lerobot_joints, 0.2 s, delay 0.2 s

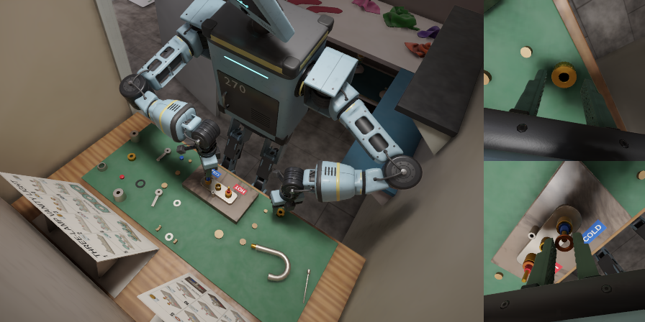R joints 84 12 -87 107 72 -94 130, 344 15 140, 0 0 -100, -59 -81 -1, 23. L joints 75 73 -101 133 57 -70 115, 266 309 49, 0 0 -100, -74 68 0, 45. Torso joints 499. Base. Camera 805 412 1058, -51 -28 -81, -57 82 7
{"right_j1.pos": 83.6, "right_j2.pos": 12.4, "right_j3.pos": -87.4, "right_j4.pos": 107.1, "right_j5.pos": 72.0, "right_j6.pos": -93.7, "right_j7.pos": 130.0, "right_grip.pos": 21, "left_j1.pos": 74.8, "left_j2.pos": 72.5, "left_j3.pos": -100.5, "left_j4.pos": 133.0, "left_j5.pos": 57.3, "left_j6.pos": -69.9, "left_j7.pos": 114.7, "left_grip.pos": 41, "t1.pos": 498.5, "forward.pos": 0.0, "left.pos": 0.0, "turn_left.pos": 0.0}

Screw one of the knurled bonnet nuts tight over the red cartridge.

{"right_j1.pos": 81.8, "right_j2.pos": 12.5, "right_j3.pos": -90.1, "right_j4.pos": 105.4, "right_j5.pos": 69.5, "right_j6.pos": -90.7, "right_j7.pos": 129.1, "right_grip.pos": 15, "left_j1.pos": 72.6, "left_j2.pos": 71.0, "left_j3.pos": -101.4, "left_j4.pos": 130.5, "left_j5.pos": 55.0, "left_j6.pos": -67.8, "left_j7.pos": 115.0, "left_grip.pos": 41, "t1.pos": 498.8, "forward.pos": 0.0, "left.pos": 0.1, "turn_left.pos": 0.0}
